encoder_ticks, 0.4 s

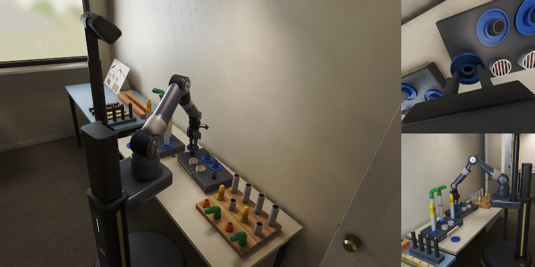R joints -12 60 77 0 44 32, 558 103 142, -1 0 -100, -34 -94 1, 42. Torso joints 585. Base. Camera -616 -822 1085, 70 52 -49, 63 -77 8
1915,2727,2920,2046,2550,2409,42,585,0,0,2048

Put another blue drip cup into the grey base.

1914,2738,2918,2046,2540,2411,34,585,0,0,2048
